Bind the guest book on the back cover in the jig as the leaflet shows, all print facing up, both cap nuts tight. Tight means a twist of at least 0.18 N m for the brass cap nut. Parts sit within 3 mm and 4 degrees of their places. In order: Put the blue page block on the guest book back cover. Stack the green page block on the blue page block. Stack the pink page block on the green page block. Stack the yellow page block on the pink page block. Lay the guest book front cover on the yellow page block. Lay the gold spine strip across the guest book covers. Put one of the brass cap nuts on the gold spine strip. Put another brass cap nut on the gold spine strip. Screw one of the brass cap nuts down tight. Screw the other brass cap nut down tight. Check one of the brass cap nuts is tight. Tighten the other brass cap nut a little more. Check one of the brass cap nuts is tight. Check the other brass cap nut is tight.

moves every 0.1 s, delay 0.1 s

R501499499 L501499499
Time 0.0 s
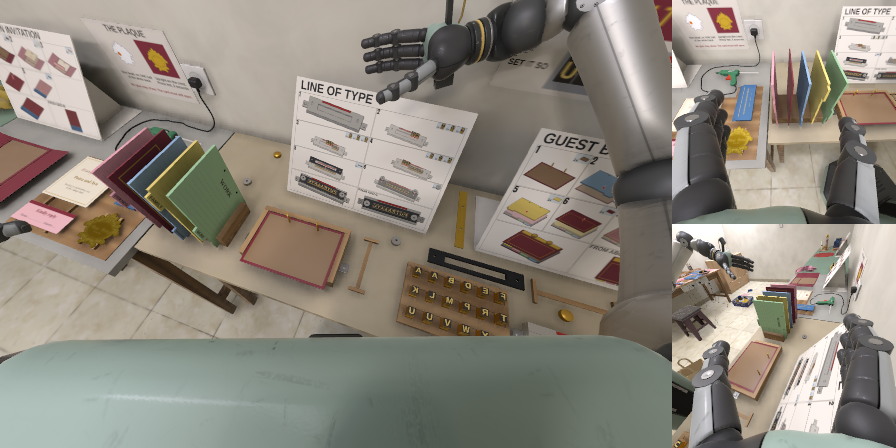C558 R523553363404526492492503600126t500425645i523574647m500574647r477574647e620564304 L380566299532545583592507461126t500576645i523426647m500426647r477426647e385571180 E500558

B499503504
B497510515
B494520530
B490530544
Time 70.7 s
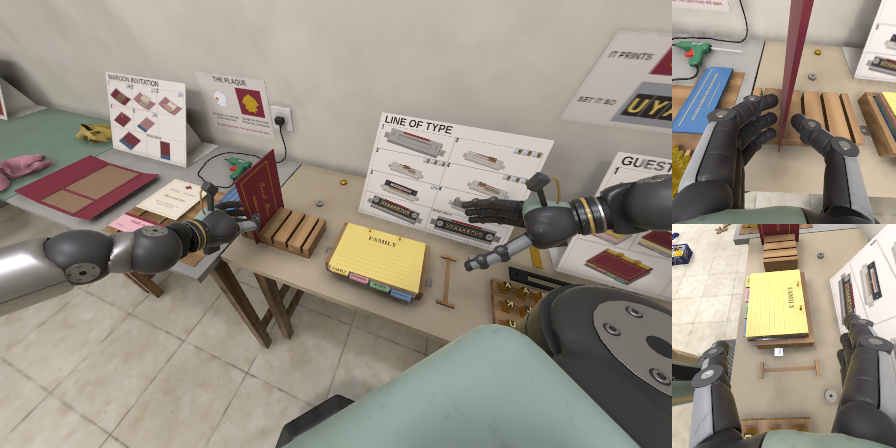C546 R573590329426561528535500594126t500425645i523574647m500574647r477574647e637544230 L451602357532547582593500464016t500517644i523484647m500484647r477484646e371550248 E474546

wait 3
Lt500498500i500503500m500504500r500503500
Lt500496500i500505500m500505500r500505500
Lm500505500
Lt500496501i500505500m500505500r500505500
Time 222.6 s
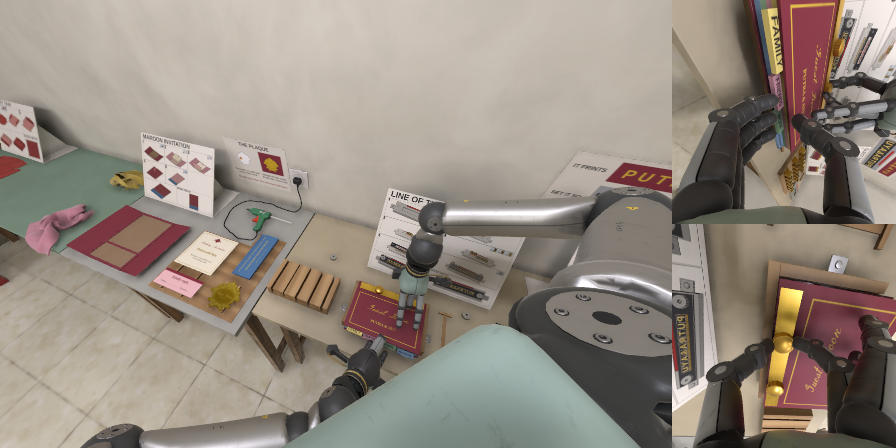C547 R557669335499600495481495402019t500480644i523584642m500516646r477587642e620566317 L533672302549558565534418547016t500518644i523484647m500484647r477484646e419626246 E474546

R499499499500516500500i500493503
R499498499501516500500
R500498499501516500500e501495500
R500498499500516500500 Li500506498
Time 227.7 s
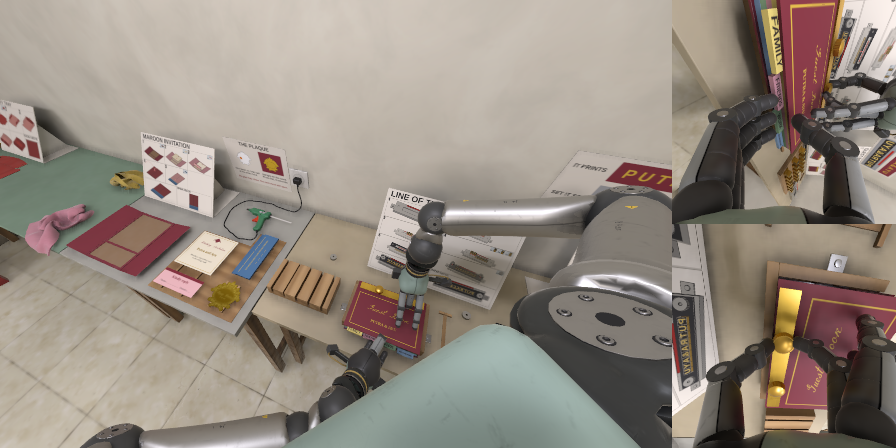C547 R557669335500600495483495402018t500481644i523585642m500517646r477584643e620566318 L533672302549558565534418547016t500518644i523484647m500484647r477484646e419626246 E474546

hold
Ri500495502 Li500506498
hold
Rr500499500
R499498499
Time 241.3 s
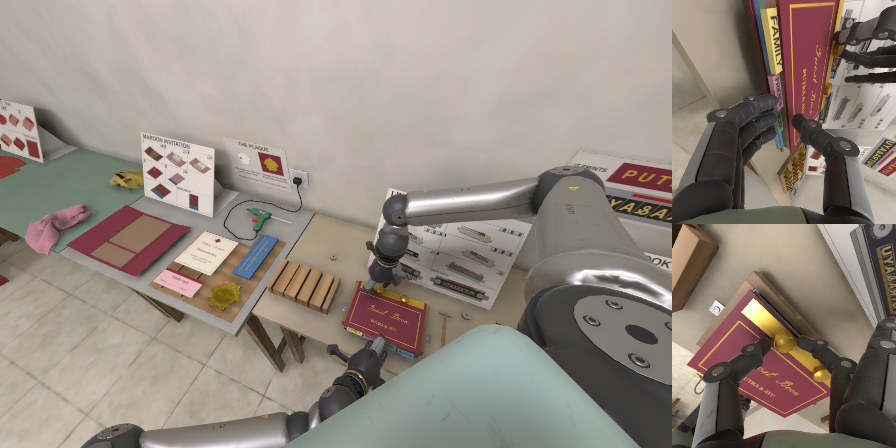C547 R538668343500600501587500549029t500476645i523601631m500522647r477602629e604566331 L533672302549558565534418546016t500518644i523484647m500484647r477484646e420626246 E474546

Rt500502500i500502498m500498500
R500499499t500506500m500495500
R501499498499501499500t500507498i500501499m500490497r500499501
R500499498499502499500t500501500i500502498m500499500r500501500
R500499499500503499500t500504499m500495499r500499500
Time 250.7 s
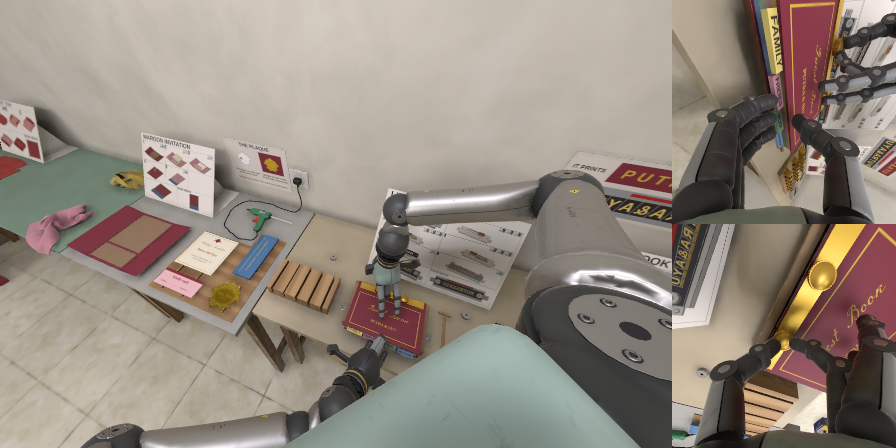C546 R539667343500600500509500400009t500487642i523585642m500514645r477585642e605568331 L533672303549558565534418546016t500518644i523484647m500484647r477484646e420626246 E474546

R499503500501553500500i500495502m500494498r500498501
R500503500500551500500t500498501i500496502r500497502
R500503500500553500500m500495499r500497501
R500503500500553500500t500498501m500496499r500499500
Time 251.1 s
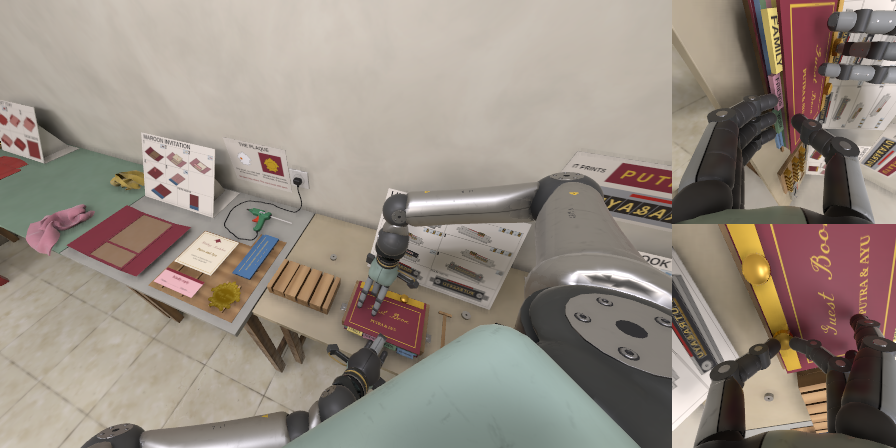C546 R539667343500600500435500424009t500487642i523579644m500514645r477582644e605569331 L533672303549558565534418546016t500518644i523484647m500484647r477484646e420626246 E474546

R500503500500553500500e500502500
R501503500500553500500r500498500
R501503500501552500500
R501503500501552500500
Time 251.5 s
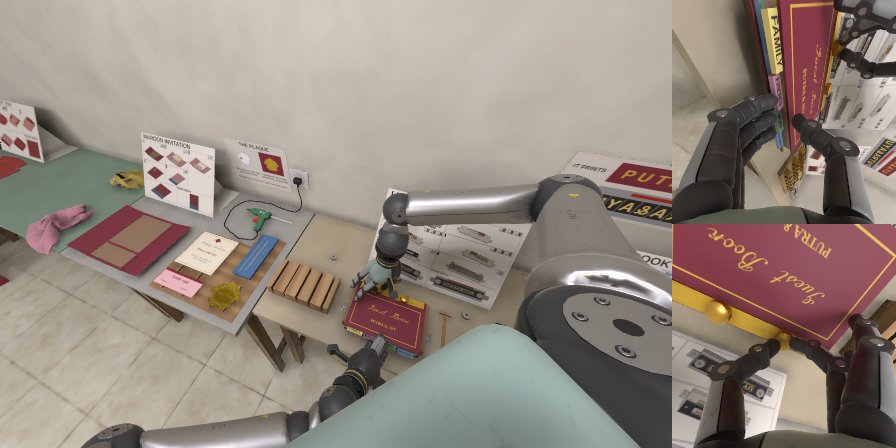C546 R538667343500600500400500493009t500487642i523578645m500514645r477580644e605569330 L534672303549558565534418546016t500518644i523484647m500484647r477484646e420626246 E474546

R501503500500553500500
R501503499500553500500e500501500
R501503499500553500500
R501502499500552500500
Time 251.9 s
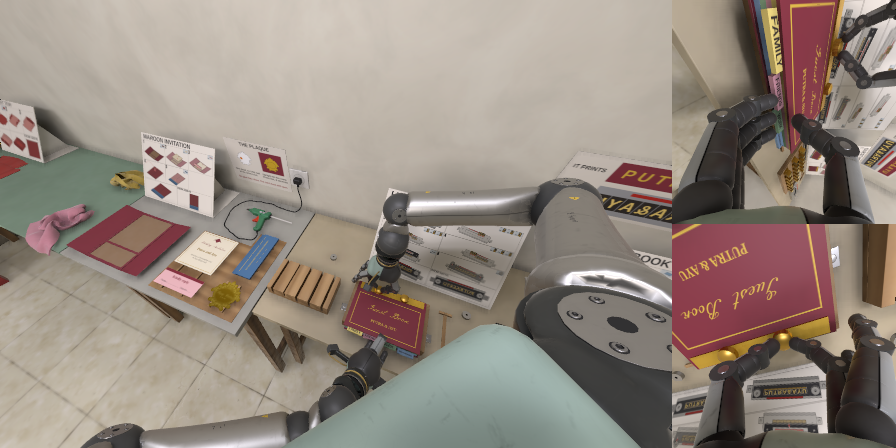C546 R538667343500600500425499566009t500486642i523578645m500513645r477578644e606570330 L534672303549558565534418546016t500518644i523484647m500484647r477484646e420626246 E474546

R502502498500538500500
R501503498500517500500r500501500
Rt500498501i500501499
Rr500501500
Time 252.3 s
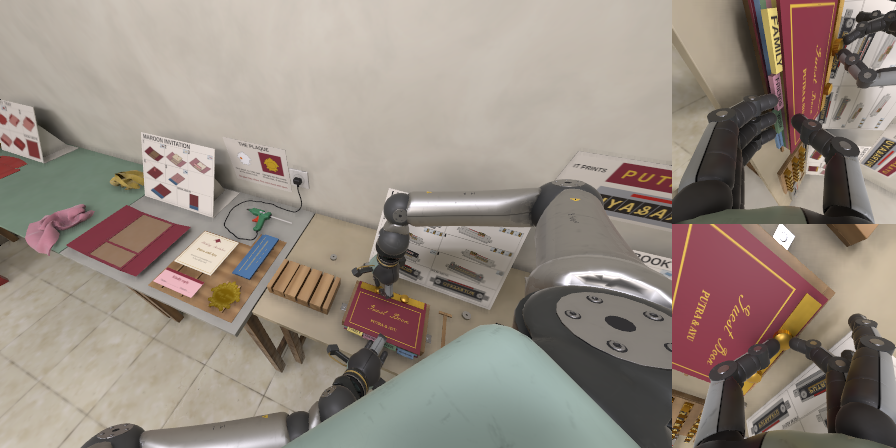C546 R538667343499600500470499595009t500486642i523578645m500513645r477579644e606571329 L533672303549558565534418547016t500518644i523484647m500484647r477484646e420626246 E474546

R500499499500500500500i500502499m500497499r500501500
hold
hold
hold
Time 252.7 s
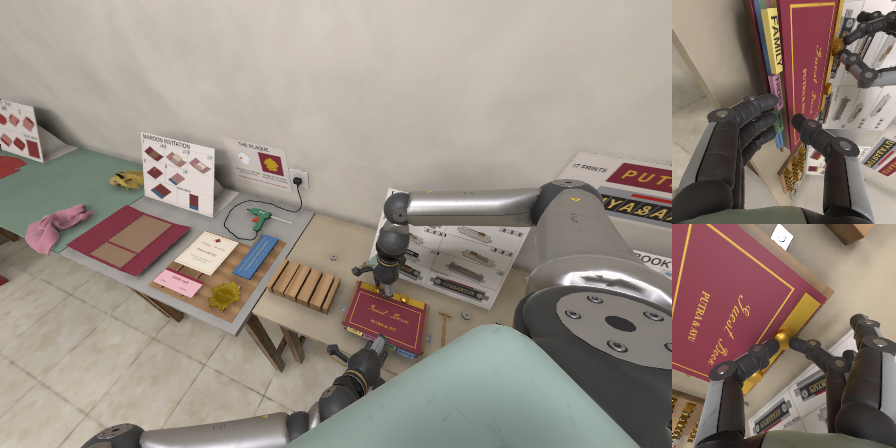C547 R538667343499600500470500595010t500485642i523580644m500513645r477580644e606571329 L533672302549558565534418547016t500518644i523484647m500484647r477484646e420626246 E474546

hold
R500499499 Li500507497
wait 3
R500502498500496500500i500501499r500501499
R501504497500489499500t500496501i500508496m500501500r500508496
R501503497500472499500t500493502i500514492m500507502r500514492
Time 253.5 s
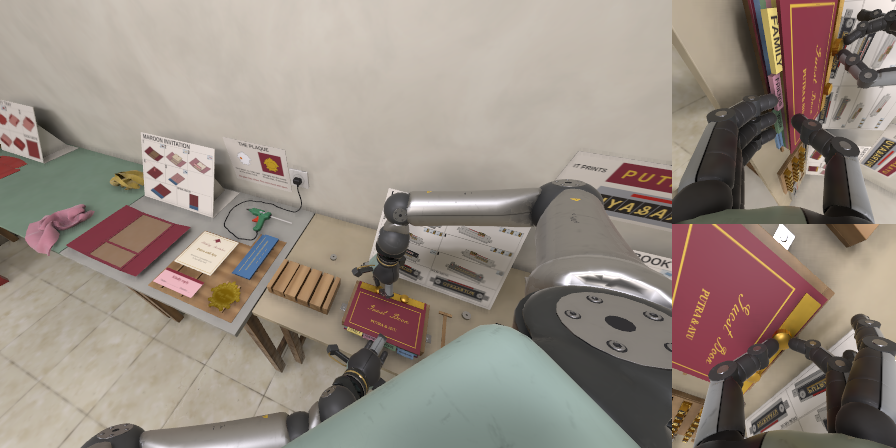C547 R538667343499600500466499594010t500485643i523581644m500513644r477580644e606571329 L533672302549558565534418546016t500518644i523484646m500484647r477484646e420626246 E474546

R501503498500455499500t500491502i500518489m500509502r500520486
R500503498500448500500t500491503i500513491m500509503r500513491
R499502498500447500500t500493502i500510492m500508502r500510492 Li500507498
R500500499500447500500t500497501m500504501e498496502
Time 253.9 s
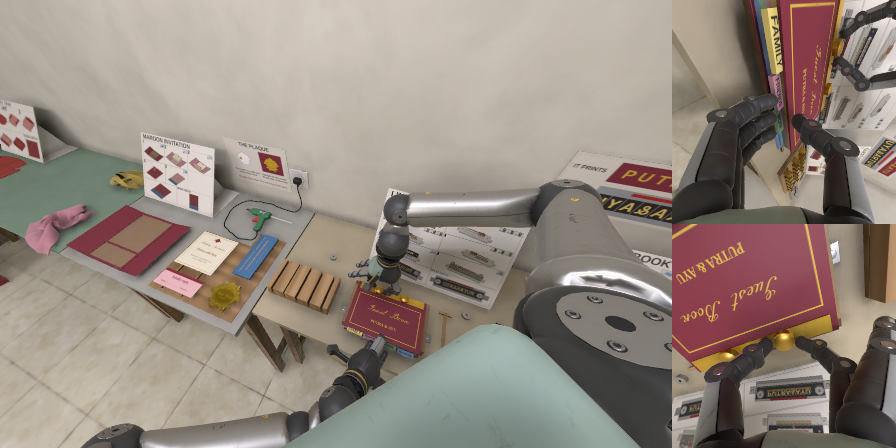C547 R539668342500600500411500545028t500476645i523600632m500522647r477600631e606571329 L533672302549558565534418547016t500518644i523484646m500484647r477484646e420626246 E474546

R499499499500446500500t500499500m500501500
R499498499500448499500t500501500m500499500
R499499499500446499500
R500499499500447500500
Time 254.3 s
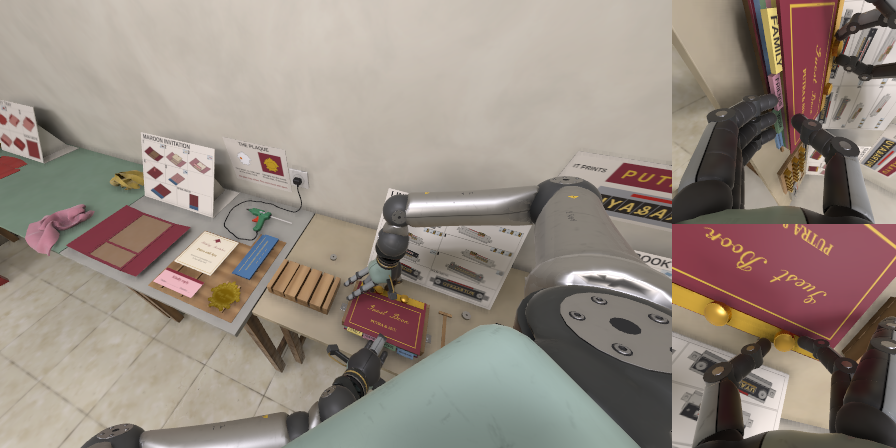C547 R539668343500600500403500476030t500476645i523601631m500523647r477602629e605570330 L533672302549558565534418547016t500518644i523484647m500484647r477484646e420626246 E474546

R500499499500447500500e499495502
R500499499500448500500
R499499499500447500500
R499499498500447500500
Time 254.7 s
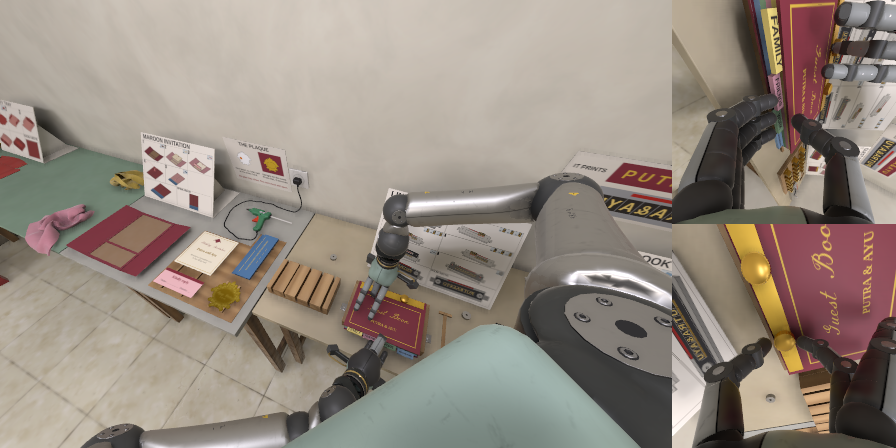C547 R539668343500600500450500413029t500476645i523601631m500523647r477602629e605569330 L533672302549558565534418547016t500518644i523484647m500484647r477484646e420626246 E474546

R499499499500446500500
R500499499500446500500
R500499499500447500500e499495502
R500499499500448500500
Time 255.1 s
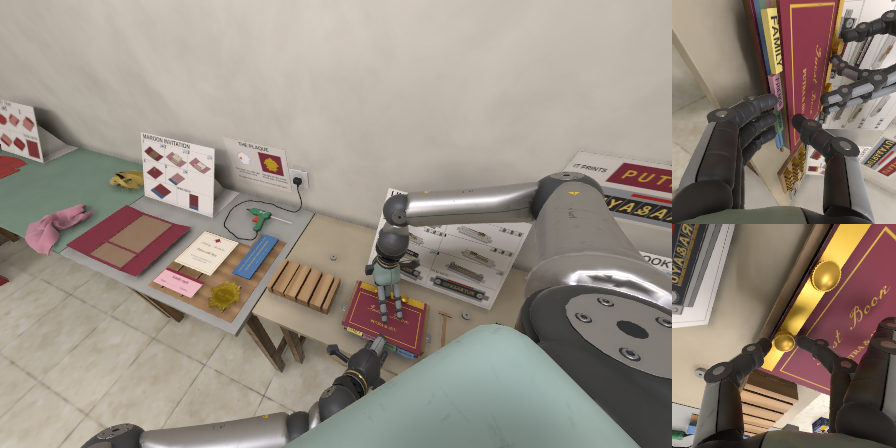C547 R539668343500600500529500404029t500476645i523601631m500523647r477602629e605568330 L533672302549558565534418547016t500518644i523484647m500484647r477484646e420626246 E474546

R499499499501448500500
R499499498501448500500
R500499499500447500500
R500499499500447500500
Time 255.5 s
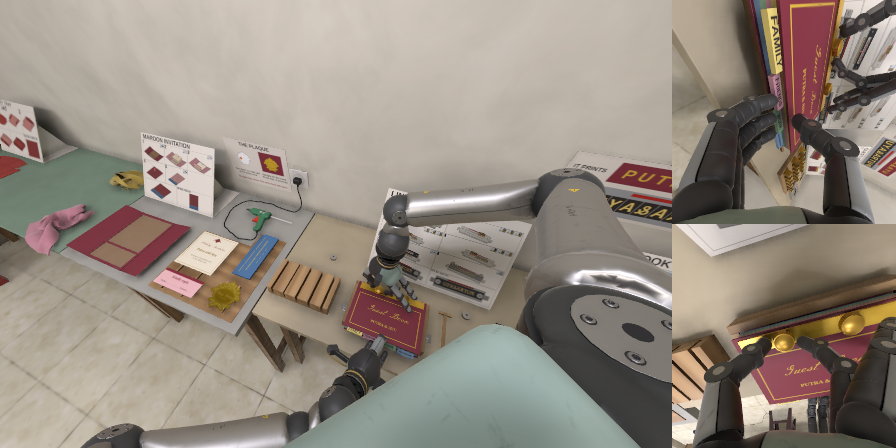C547 R539668343500600500593500464029t500476645i523601631m500523647r477602629e605567331 L533672302549558565534418547016t500518644i523484647m500484647r477484646e420626246 E474546

R499499499500447500500e497495503
R499499499500446500500
R499499499500451500500
R500499498500469500500
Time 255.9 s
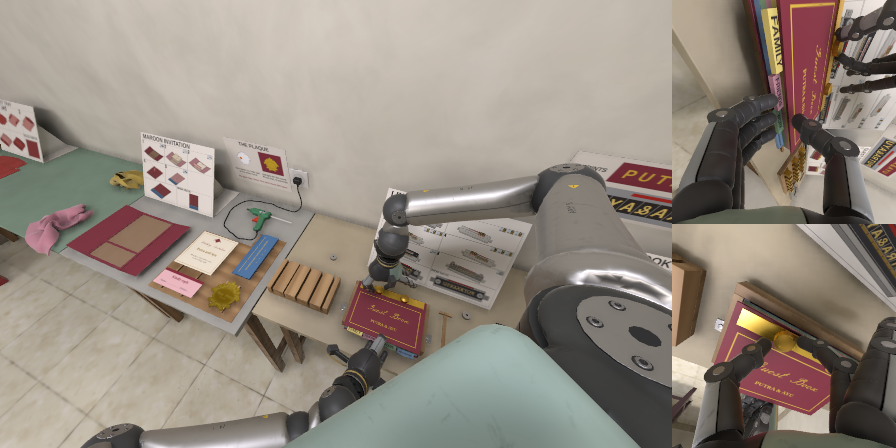C547 R539668343500600500595500532029t500476645i523601631m500523647r477602629e604565332 L533672302549558565534418547016t500518644i523484647m500484647r477484646e420626246 E474546

R500499498500489500500
hold
hold
R500500499501501500500t500502500m500498500
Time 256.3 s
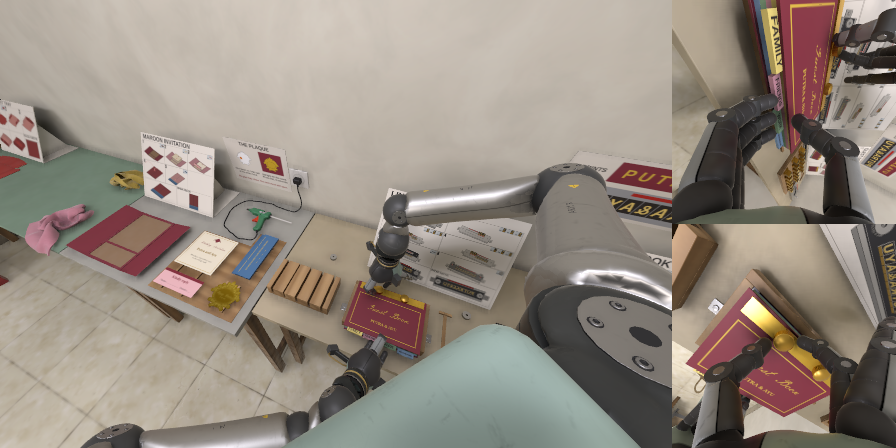C547 R539668342500600500587500549029t500476645i523601631m500523647r477602629e604565332 L533672302549558565534418547016t500518644i523484647m500484647r477484646e420626246 E474546

Rt500505500m500494500
R500499499501502499500t500507498i500500499m500489497r500499501
R500499499500503499500t500502500i500501498m500499500r500501500
R499499499500509500500t500503499m500497499
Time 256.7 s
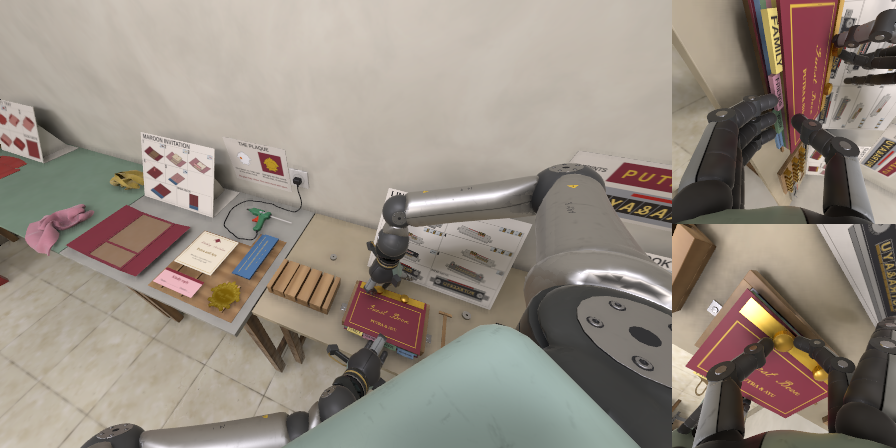C547 R539668343500600501588499547022t500479645i523600631m500518647r477602629e604565332 L533672302549558565534418547016t500518644i523484647m500484647r477484646e420626246 E474546

R500499499500518500500t500508497i500501499m500489496r500496503
R500499499500532500500t500513495i500499501m500480492r500494505
R500499499501545500500t500516494i500496503m500476490r500493506
R500499499501551500500i500495504r500495504e500500500
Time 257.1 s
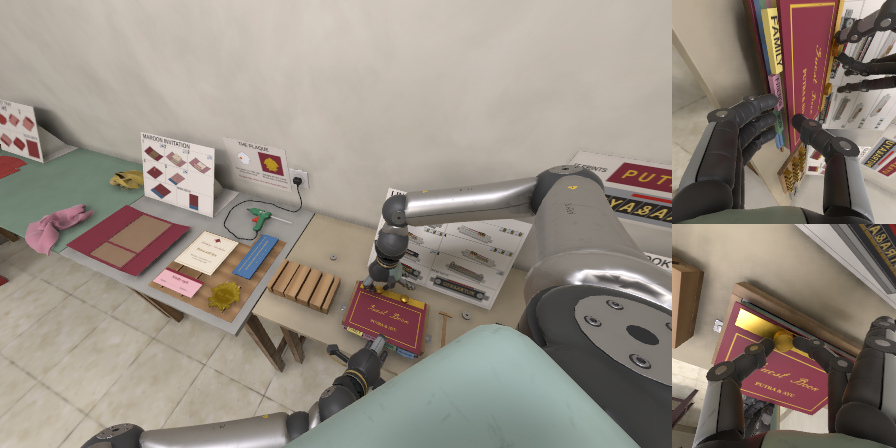C547 R539668343500600500599500511020t500480644i523597634m500517646r477596635e604566332 L533672302549558565534418547016t500518644i523484647m500484647r477484646e420626246 E474546

R499499499500551501500i500494504r500496503
R499499499500552501500i500494504m500479491r500496503
R500501499500553500500t500510496m500483493
R498502500500552500500t500504499i500495503m500488496
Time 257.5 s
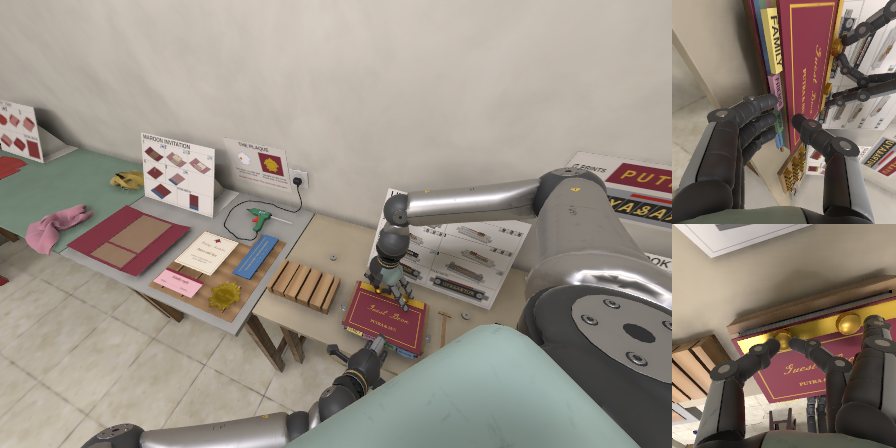C546 R539668343500600500578500437009t500486642i523590639m500513645r477591639e605566331 L533672303549558566534418546016t500518644i523484647m500484647r477484646e420626246 E474546

R499502500500551500500t500502500i500495503m500491497
R499503500501552500500t500500501i500495503m500493498r500499501e498502501
R499503500501552500500t500499501i500496502m500496499
R499503500500553500500t500497501i500499500m500498499r500501499
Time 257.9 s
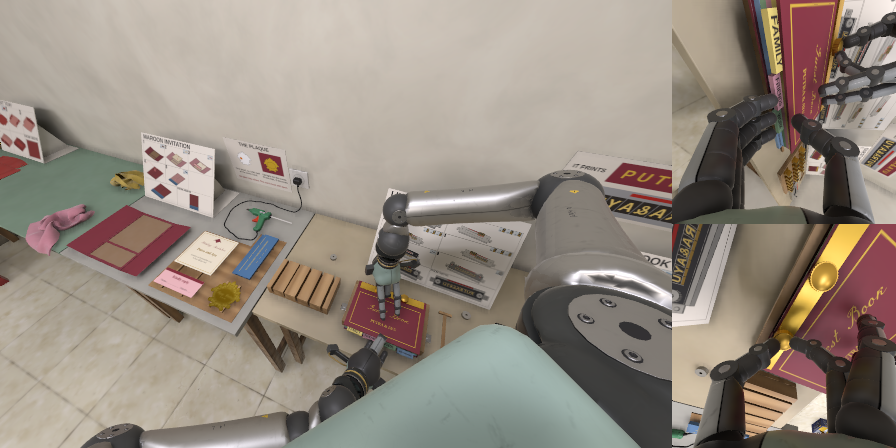C546 R539667343500600501511501401010t500487643i523585642m500514645r477589640e605568331 L533672303549558565534418546016t500518644i523484647m500484647r477484646e420626246 E474546

R499503500500553501500i500501499m500499500r500503498
R500503500501552500500t500495502i500504497m500500501r500505497
R500503500500552500500t500496502i500506496m500499500
R500503500500553500500t500498501i500504498m500496499r500503498e500502500
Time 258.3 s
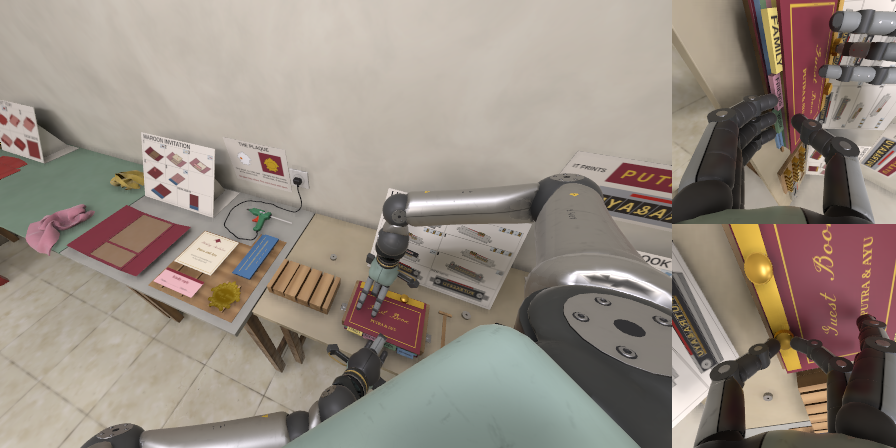C546 R539667343500600501436501423011t500486642i523586641m500515645r477593637e605569331 L533672303549558565534418546016t500518644i523484647m500484647r477484646e420626246 E474546

R500503500501552500500t500499501i500501500m500495499r500501499
R500503500501553500500i500497502
R500503500500552501500r500499500
R501503500500553501500r500497502
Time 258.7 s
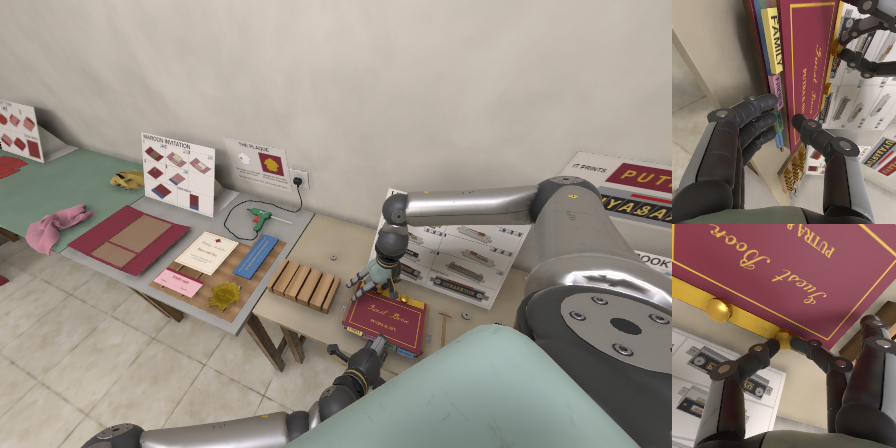C546 R539667343500600501400500491010t500486643i523587641m500514645r477593637e605570330 L534672303549558565534418546016t500518644i523484647m500484647r477484646e420626246 E474546

R501503499500552500500t500499501m500497500r500496503e498501501
R501503498500552500500t500498501i500501499m500499500r500496503
R501503498500552500500t500497501i500503498r500499500
R501503498500552500500i500506497m500501501r500504497
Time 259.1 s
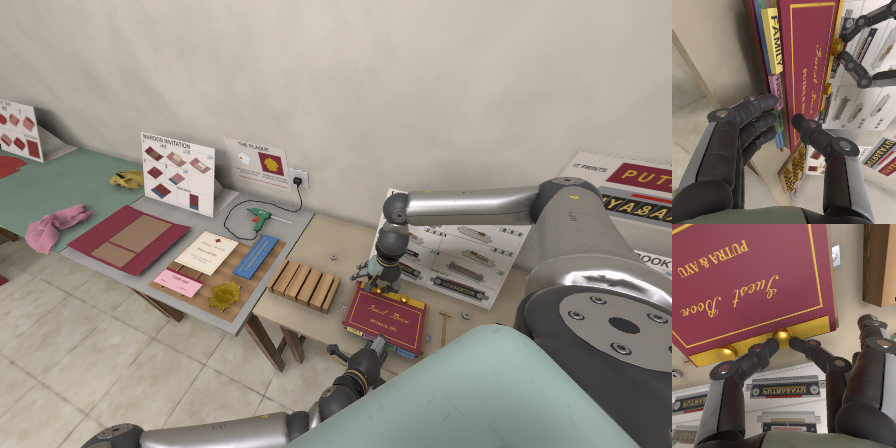C546 R539667343500600501430500572010t500486643i523587640m500513645r477589640e606571330 L534672303549558565534418546016t500518644i523484647m500484647r477484646e420626246 E474546

R501503498500549500500t500497502i500507496m500502501
R500503497500531500500i500506496r500505496
Ri500505496r500504497
R500503498500501500500r500504497
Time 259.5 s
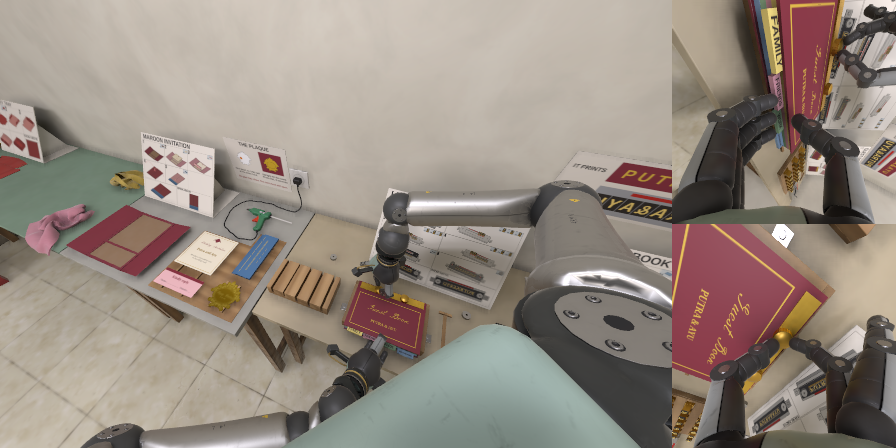C546 R539667343500600501471499596010t500486643i523594637m500514645r477593636e606572329 L533672303549558565534418547016t500518644i523484647m500484647r477484646e420626246 E474546

Ri500504497r500504497
R500499499500500500500m500502501
Ri500502498r500503498
Rt500497501i500501499
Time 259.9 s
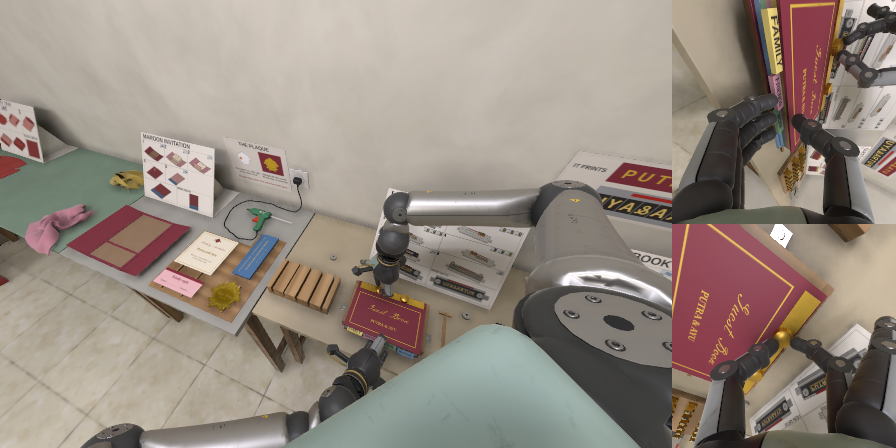C547 R539667343500600500471500596013t500485644i523598633m500515646r477598633e606572329 L533672302549558565534418547016t500518644i523484647m500484647r477484646e420626246 E474546

hold
R500499499500500500500r500501499
Ri500501499
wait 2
R499500498500499500500r500503497
R499502498500496500500t500498500m500501500
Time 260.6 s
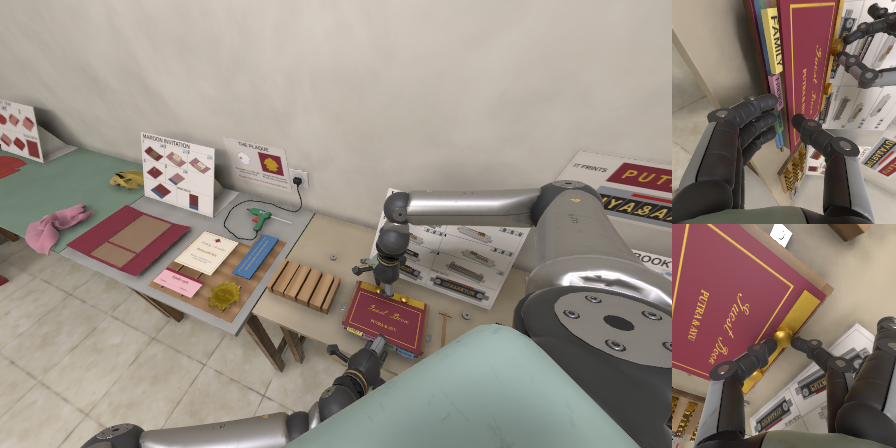C547 R539667343500600500471500596015t500483644i523599632m500515646r477598633e606571329 L533672302549558565534418547016t500518644i523484647m500484647r477484646e420626246 E474546

R499504498501489500500t500496501i500502499m500504501r500504496
R500503498501472500500t500494501i500503498m500506501r500503498
R500502498500455499500t500494501m500506501
R500501499500448499500t500494501i500501499m500504500r500504496
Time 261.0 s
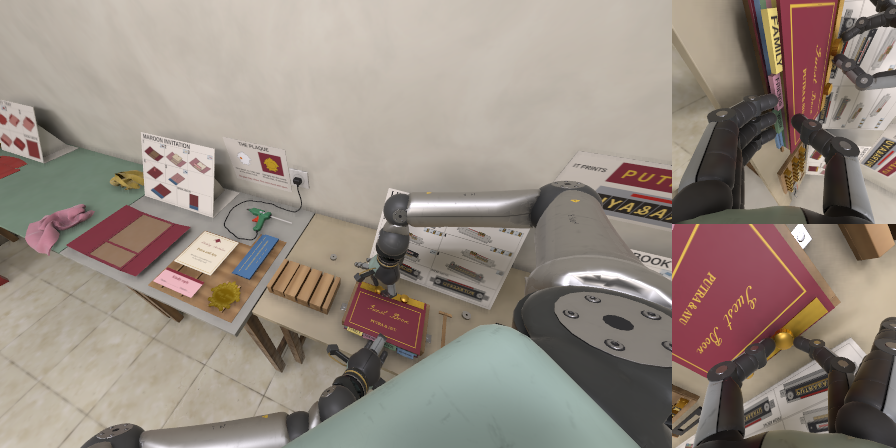C546 R539668343500600501436500577024t500479645i523602629m500521647r477600632e606572329 L533672303549558565534418546016t500518644i523484647m500484647r477484646e420626246 E474546

R499500499500446500500
R499499498500447500500t500498500e499495502
R499499498500448499500i500502498
R500499499500447499500
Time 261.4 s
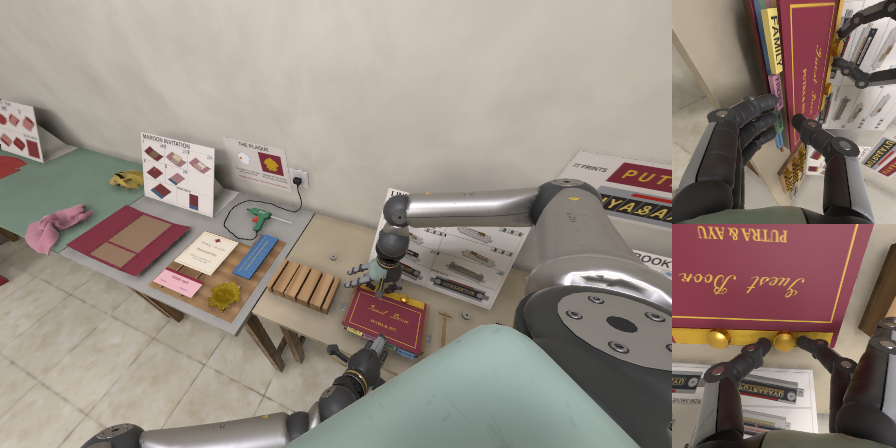C547 R539668343500600501401500517029t500476645i523601631m500522647r477602629e606571329 L533672302549558565534418547016t500518644i523484647m500484647r477484646e420626246 E474546

R500499499500446499500t500501500
R500499499500447500500
R499499499500447500500
R500499499500447499500e497496503
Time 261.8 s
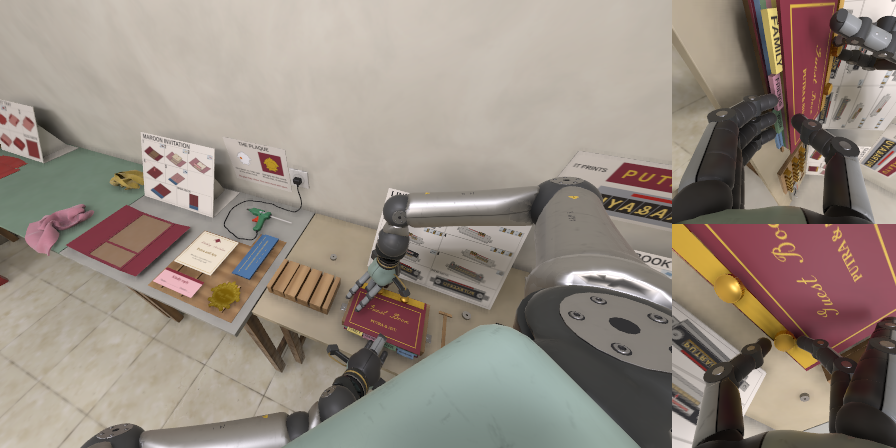C547 R539668342500600501420500440029t500476645i523601631m500523647r477602629e606570330 L533672302549558565534418547016t500518644i523484647m500484647r477484646e420626246 E474546

R499499499500448499500
R499499499500448500500
R500499499499447500500
R500499499500447499500
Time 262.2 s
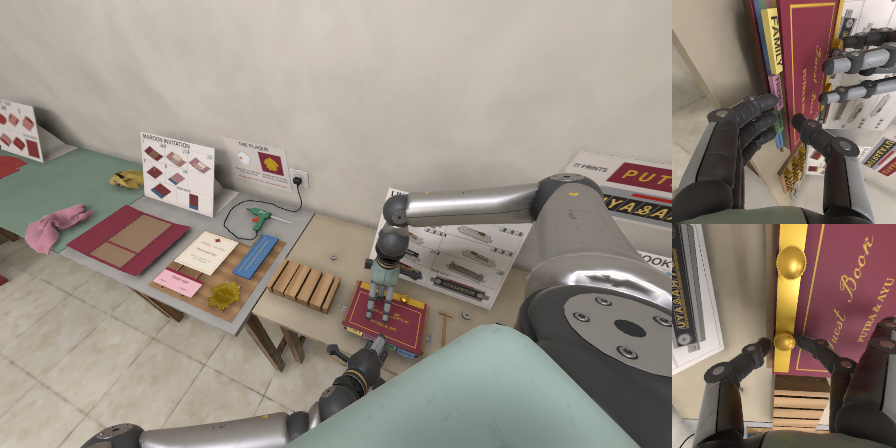C547 R539668343500600500498500400028t500477645i523601631m500523647r477602629e605569330 L533671302549558565534418547016t500518644i523484647m500484647r477484646e420626246 E474546

R499499499500447499500
R499499499500446500500e498495502
R500499499500447500500
R500499498500446500500
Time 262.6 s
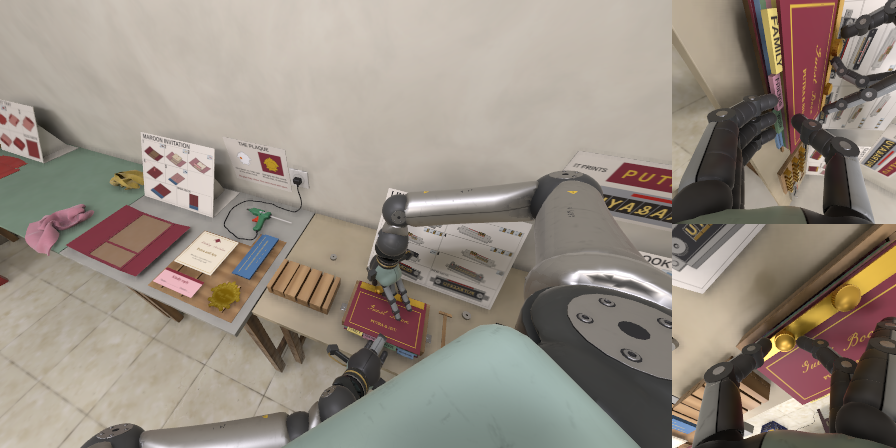C547 R539668343500600500564500423028t500477645i523601631m500523647r477602629e605568331 L533672302549558565534418547016t500518644i523484647m500484647r477484646e420626246 E474546

R500499498500447500500
R500499499500448499500
R499499499500447499500
R499499499500447500500e498496502
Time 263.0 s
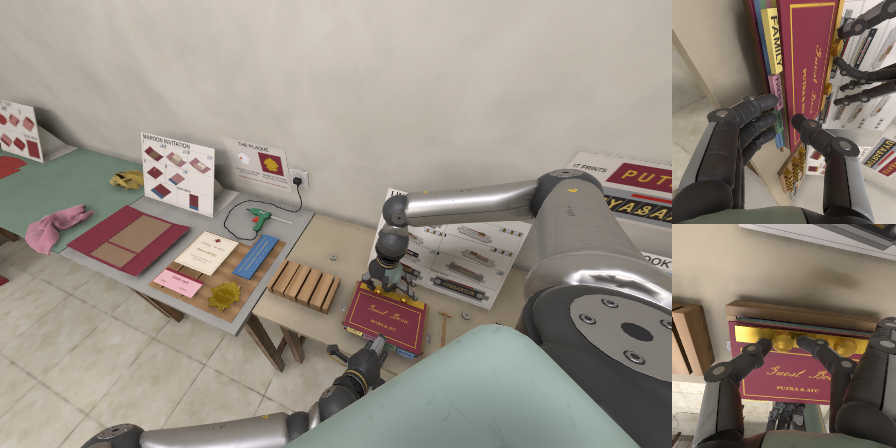C547 R539668343501600501600499504028t500477645i523601631m500523647r477602629e604567331 L533672302549558565534418547016t500518644i523484647m500484647r477484646e420626246 E474546

R500499499500452500500
R500499499500470500500
R500499498500490500500 Li500506497
hold
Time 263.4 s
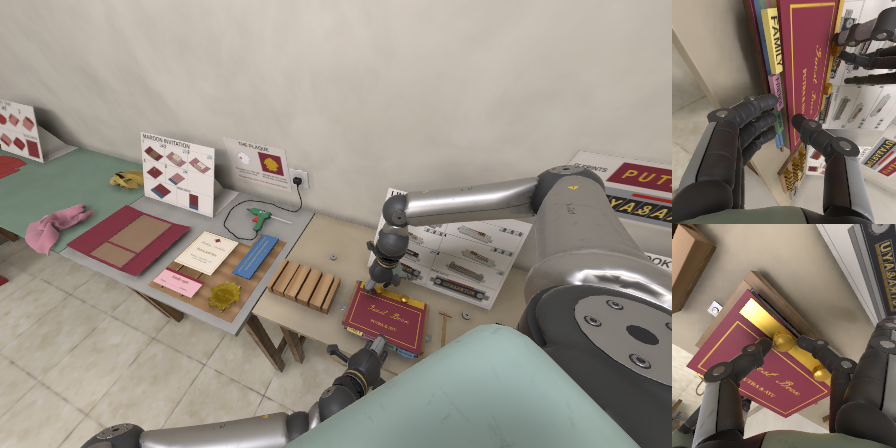C547 R539668343500600500588500548028t500477645i523601631m500523647r477602629e604566331 L533672302549558565534418547016t500518644i523484647m500484647r477484646e420626246 E474546

hold
R499499499t500502500i500502498m500498500
R499499499500501500500t500505500m500495500 L500499500
Rm500495500 Li500507498
R499499499500503500500t500507498i500501499m500490497r500498502
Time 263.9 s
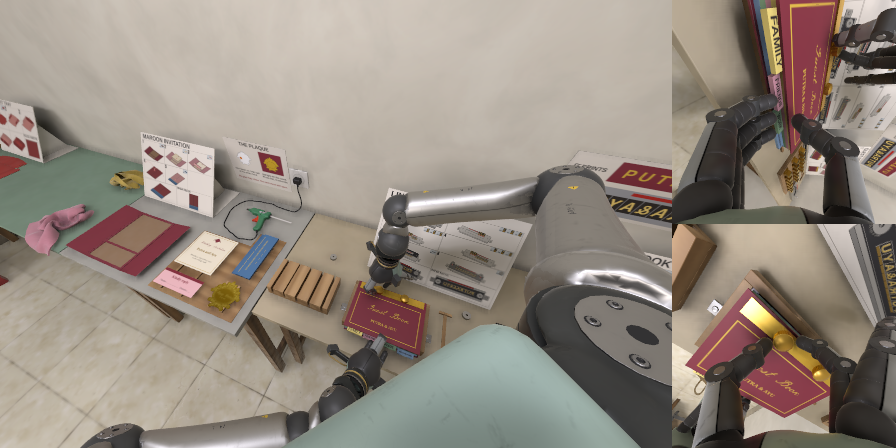C547 R539668343500600500588500548025t500478645i523600631m500521647r477602629e604566331 L533672303549558565534418546016t500518644i523484646m500484647r477484646e420626246 E474546

R500499499500510500500t500514494i500498501m500480491r500496504
R500500499500518500500t500516493i500495504m500477489r500494505
R500500499500532500500t500514494i500494505m500480491r500494505
R500500499500545500500t500510497i500496503m500487496r500494505
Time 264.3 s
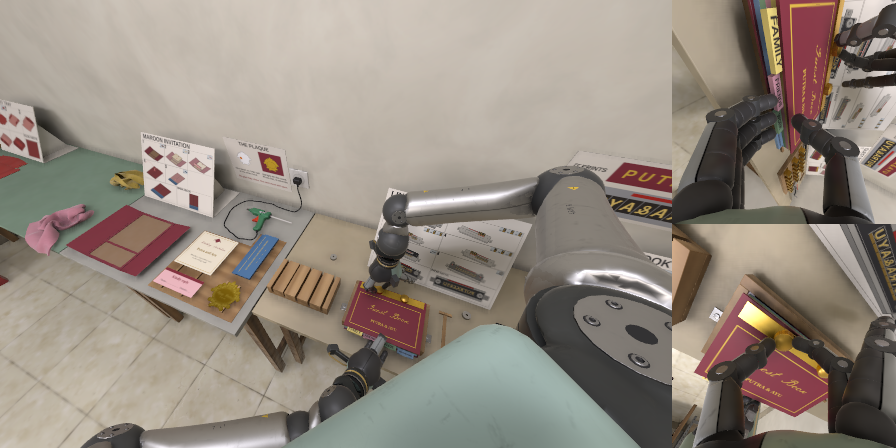C547 R539668343500600500594500534015t500482644i523596635m500515644r477600632e604566331 L533672303549558565534418547016t500518644i523484646m500484647r477484646e420626246 E474546

R499501499500551500500t500504499i500499501r500494505e499500501
R499501499500553500500t500505499m500487496r500493505
R499502499500553500500t500506498m500486494r500497502
R499502499500552500500i500499501m500485494r500499501
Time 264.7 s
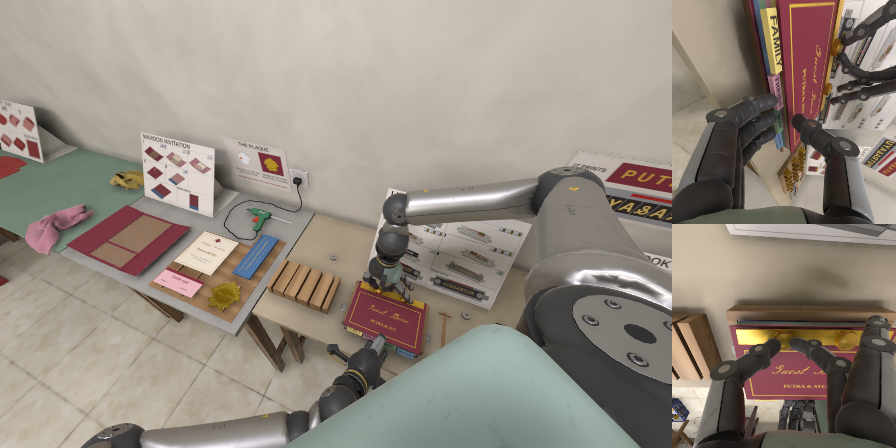C546 R539667343500600500593500463009t500487642i523592638m500514645r477592638e605566331 L533672303549558565534418546016t500518644i523484646m500484647r477484646e420626246 E474546

R499502499500553500500t500504499i500498501m500488496r500497502 Li500508498
R499502499501553500500t500502500i500497502m500491497r500496503
R499502500501552500500t500501500m500493498r500497502 Li500508498
R499502500500552500500t500499500i500496502m500495498e500502500 Li500507498
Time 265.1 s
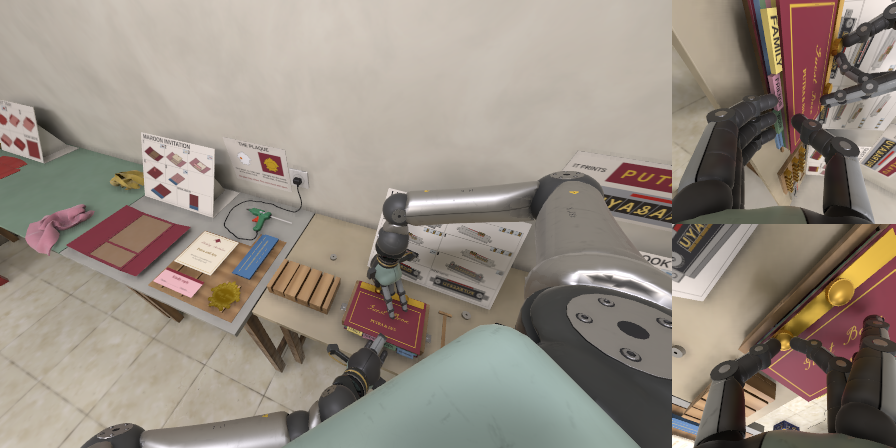C546 R539667343500600500539500408009t500487642i523590639m500514645r477589640e605568331 L533672303549558565534418546016t500518644i523484646m500484647r477484646e420626246 E474546

R499502500500552500500t500498501i500498501m500496499r500501499
R499502500501553500500m500498499r500503498
R499502500501552500500i500498501m500496499r500505497
R499502500500552501500t500499501m500495499
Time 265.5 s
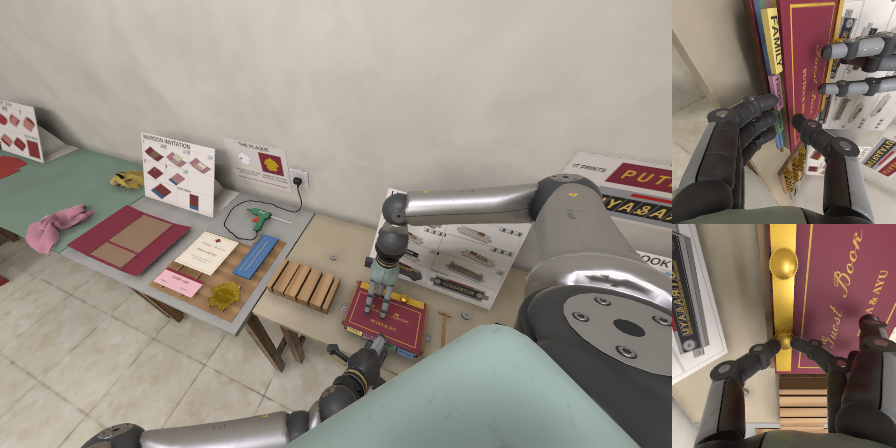C546 R539667343500600500453500412010t500487642i523587641m500515645r477587642e605570331 L533672303549558565534418546016t500518644i523484647m500484647r477484646e420626246 E474546

R500502500500553500500t500501500i500496502m500493498r500502498e500502500
R501502499500553500500i500496502m500493498 Li500507498
R501502499500553500500t500501500i500496502m500494498r500498501
R501502499500552500500t500500501i500496502m500496499r500495503
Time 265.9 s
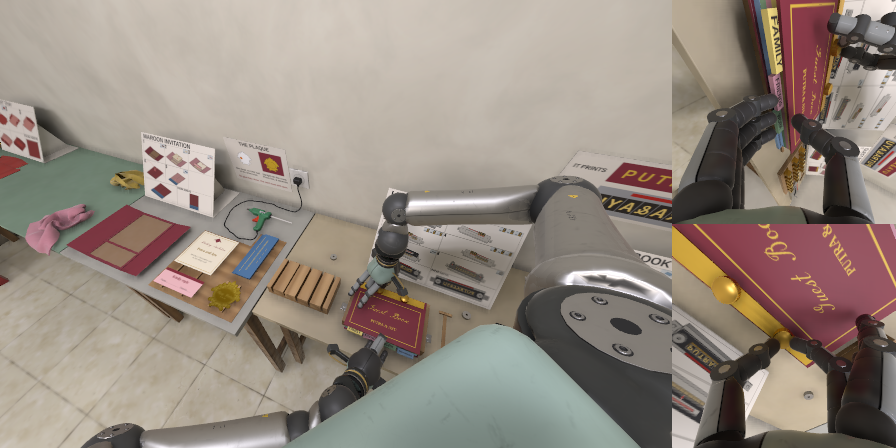C546 R538667343500600500407500463010t500486643i523584642m500514645r477589640e606570330 L534672303549558565534418547016t500518644i523484647m500484647r477484646e420626246 E474546

R501502499500552500500r500494504e499502500
R501502498500552500500t500499501m500497500r500496502
R500503498500552500500t500498501i500501499m500498500r500499500
R500503498500553500500t500497501i500504498m500500501r500502498
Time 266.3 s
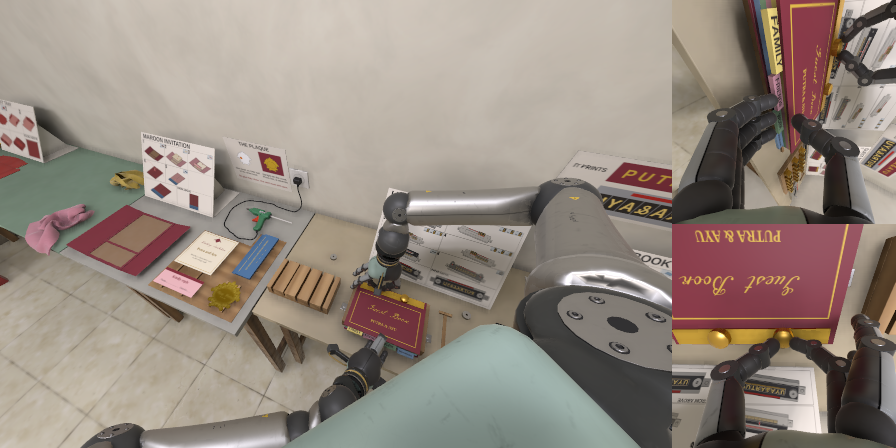C546 R539667343500600500408500539010t500486643i523580644m500514645r477584643e606571330 L534671303549558565534418547016t500518644i523484647m500484647r477484646e420626246 E474546

R500503498500554500500i500508496m500502501r500504497
R500503498500549500500i500509495m500501501r500506496e500501500
R500503498500530500500i500509494r500507496 Li500507498
R500503498500511500500i500508495m500502501r500508495
